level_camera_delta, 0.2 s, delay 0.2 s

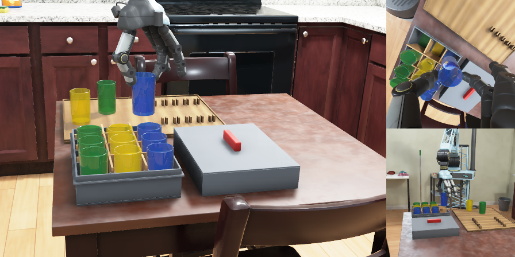R -107 279 1170, 3 100 3, 71 -4 70, 48, tips 0 -38 176, 30 96 176, 0 34 178, -30 94 176. Camera 1247, 1 33 94, 100 -3 0

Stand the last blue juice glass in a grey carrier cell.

R504530499501500500485t500513497i500500500m500480494r500500500
